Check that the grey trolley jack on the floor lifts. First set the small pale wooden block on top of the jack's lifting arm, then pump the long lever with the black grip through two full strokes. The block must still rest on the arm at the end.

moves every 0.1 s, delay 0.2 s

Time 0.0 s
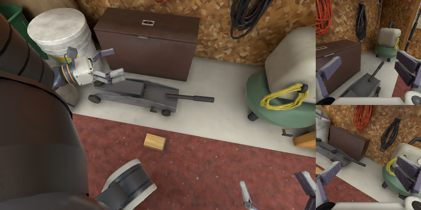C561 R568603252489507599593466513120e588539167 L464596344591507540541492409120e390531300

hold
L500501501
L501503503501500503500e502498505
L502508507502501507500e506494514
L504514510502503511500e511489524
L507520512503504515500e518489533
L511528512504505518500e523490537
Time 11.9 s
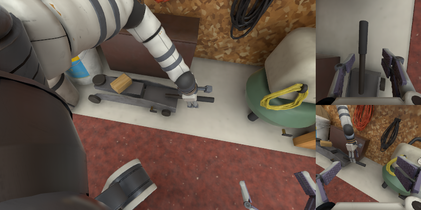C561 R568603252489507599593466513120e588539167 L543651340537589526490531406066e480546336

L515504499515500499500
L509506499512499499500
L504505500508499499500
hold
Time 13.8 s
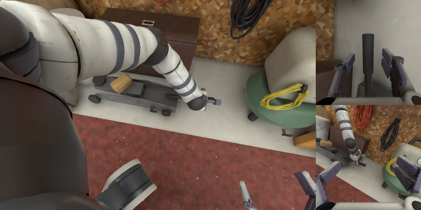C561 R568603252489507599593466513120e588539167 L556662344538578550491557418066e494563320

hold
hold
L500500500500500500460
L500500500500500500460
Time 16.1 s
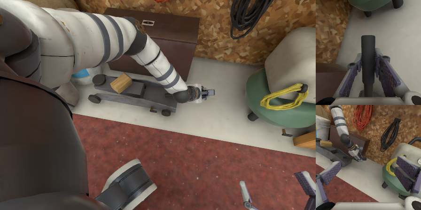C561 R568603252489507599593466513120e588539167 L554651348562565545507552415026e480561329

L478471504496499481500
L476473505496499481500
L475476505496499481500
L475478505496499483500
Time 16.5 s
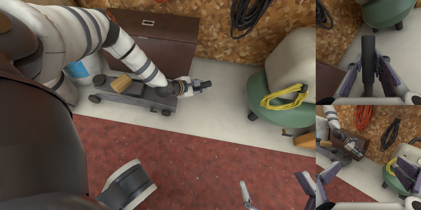C561 R568603252489507599593466513120e588539167 L545637349580545540522541411026e459558335

L476482505496498485500
L479486504497498487500
L484491503498498491500
L490495502499499495500
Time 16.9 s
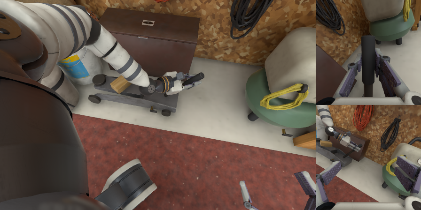C561 R568603252489507599593466513120e588539167 L538630351587530539529532410026e451557335

L499502501500499502500
L509509499501499509500
L518517497502499516500
L521522497502499518500
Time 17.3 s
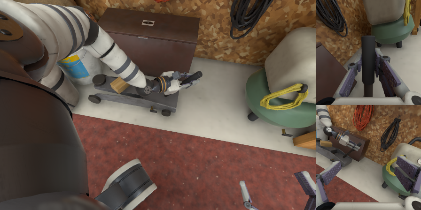C561 R568603252489507599593465513120e588539167 L538631351587531539529534410026e451558335

L521524496502499519500
L520526497502500519500
L518528497502500519500
L516529498502500518500
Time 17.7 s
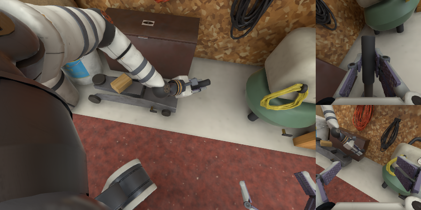C561 R568603252489507599593466513120e588539167 L548641349574552543518546413026e464559334

L513530498503500518500
L511531498503500519500
L509532499503499519500
L507533499503499519500
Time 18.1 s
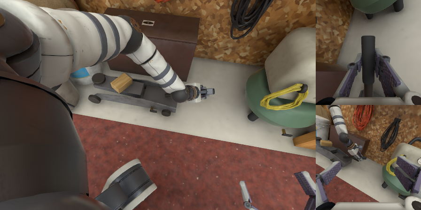C561 R568603252489507599593466513120e588539167 L555652347559566546506553416026e477561331

L504530500503499517500
L501523501502499512500
L499504501500499502500
L496488501497500492500
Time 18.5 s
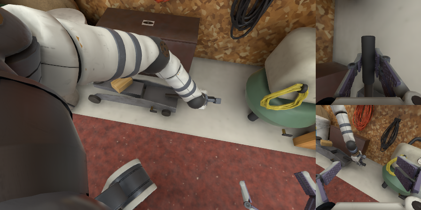C561 R568603252489507599593466513120e588539167 L558665347540578549491557418026e494565318

L493475502496500485500
L490467502495499481500
L487466503495499480500
L484466503495499480500
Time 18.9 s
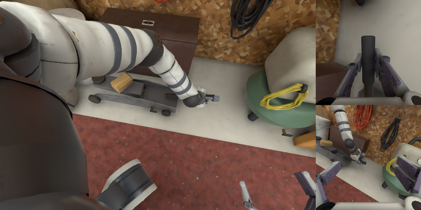C561 R568603252489507599593466513120e588539167 L557659347550572548498556417026e490563322

L482468504495499480500
L480470504495499481500
L477471505495499481500
L475472505495499481500
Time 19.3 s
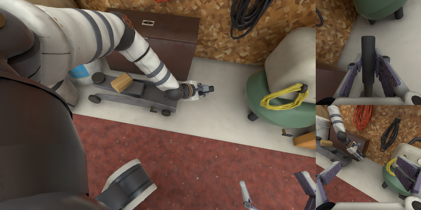C561 R568603252489507599593466513120e588539167 L551645348570557543514549414026e472560332

L474475506495499481500
L474478506496499482500
L475482506497498484500
L478486505497498487500
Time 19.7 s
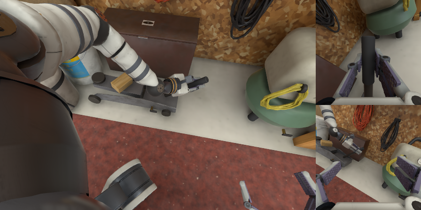C561 R568603252489507599593466513120e588539167 L541633350585536539526536410026e453557335

L483490504497498490500
L489495503
L499502501500498503500
L508509499501499509500
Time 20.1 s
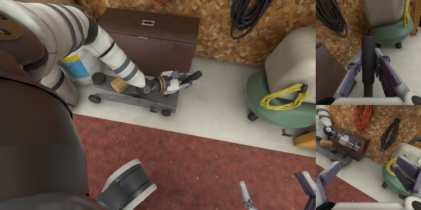C561 R568603252489507599593466513120e588539167 L536629351589526539531530410026e449557335

L518517498502499515500
L521522497503499518500
L520524497502499518500
L519526497502500518500
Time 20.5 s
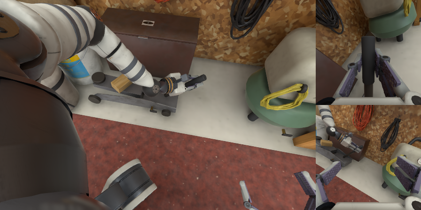C561 R568603253489507599593466513120e588539167 L543635350581541541525540412026e456558335

L517528498502500518500
L516529498502500519500
L513531498502500519500
L511531499502500518500
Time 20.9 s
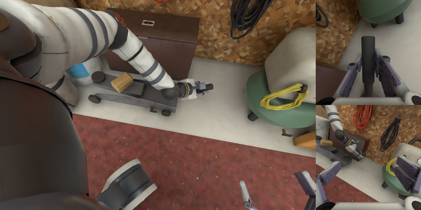C561 R568603252489507599593466513120e588539167 L551645348569558544513549414026e468559334

L509532499503499518500
L506533500503499518500
L504530501503499517500
L502524501502499514500
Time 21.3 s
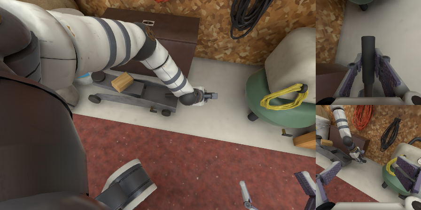C561 R568603252489507599593466513120e588539167 L557659347550572547498556417026e486562326

L500513501502499508500
hold
hold
hold
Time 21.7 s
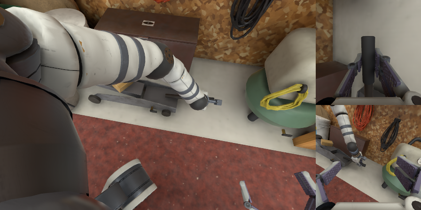C561 R568603253489507599593465513120e588539167 L558666347538577551490558419026e497567315

L499506501499500501540
hold
hold
hold
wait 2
